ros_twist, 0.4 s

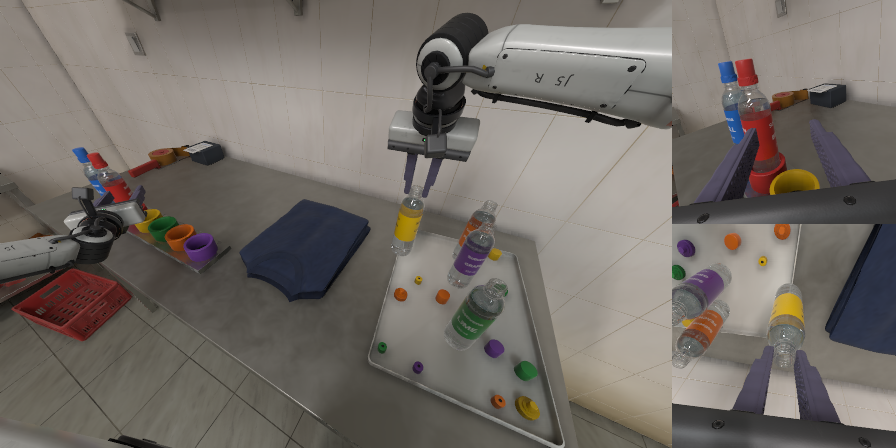R 608 -51 249, 38 -7 -92, 18 98 0, 26. L 540 735 160, 77 63 -10, 64 -77 0, 64. Base. Head 14 40. Camera 153 20 505, 74 18 -64, 24 -97 0

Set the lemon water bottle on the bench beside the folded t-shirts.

right_twist: {linear: {x: -0.188, y: 0.121, z: 0.001}, angular: {x: 0.01, y: -0.01, z: 0.86}}
right_gripper: {position: 0.021}
left_twist: {linear: {x: -0.041, y: -0.279, z: -0.014}, angular: {x: 0.14, y: -0.24, z: -0.64}}
left_gripper: {position: 0.070}
cmd_vel: {linear: {x: 0.000, y: 0.000}, angular: {z: 0.000}}
head: {pan: 0.00, tilt: 0.00}
